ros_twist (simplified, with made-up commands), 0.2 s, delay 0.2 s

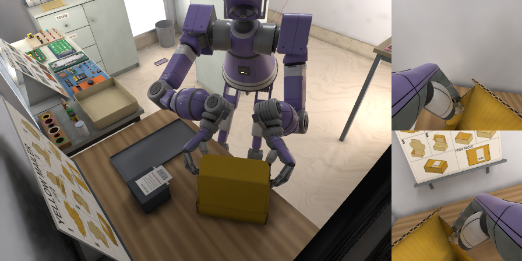R 639 -19 179, 63 38 -68, 52 -85 1, 0, tips 18 40 124, 21 55 126, 5 51 124, -11 44 120. L 618 194 180, 68 -25 -69, -36 -93 -1, 0, tips 16 -40 124, 19 -54 126, 4 -51 125, -12 -45 120. Base. Camera 1105 178 883, -65 -27 -71, -31 95 -8

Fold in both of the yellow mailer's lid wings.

right_twist: {linear: {x: -0.075, y: -0.014, z: -0.084}, angular: {x: 0.00, y: 0.00, z: 0.00}}
right_gripper: {position: 0.000}
right_thumb: {thumb_x: 0.000, thumb_y: 0.000, thumb_z: 0.000}
right_index: {index_x: 0.000, index_y: 0.000, index_z: 0.000}
right_middle: {middle_x: 0.000, middle_y: 0.000, middle_z: 0.000}
right_ring: {ring_x: 0.001, ring_y: -0.006, ring_z: 0.002}
left_twist: {linear: {x: -0.076, y: 0.001, z: -0.088}, angular: {x: 0.00, y: 0.00, z: 0.00}}
left_gripper: {position: 0.000}
left_thumb: {thumb_x: 0.000, thumb_y: 0.000, thumb_z: 0.000}
left_index: {index_x: 0.000, index_y: 0.000, index_z: 0.000}
left_middle: {middle_x: 0.000, middle_y: 0.000, middle_z: 0.000}
left_ring: {ring_x: 0.000, ring_y: 0.000, ring_z: 0.000}
cmd_vel: {linear: {x: 0.000, y: 0.000}, angular: {z: 0.00}}
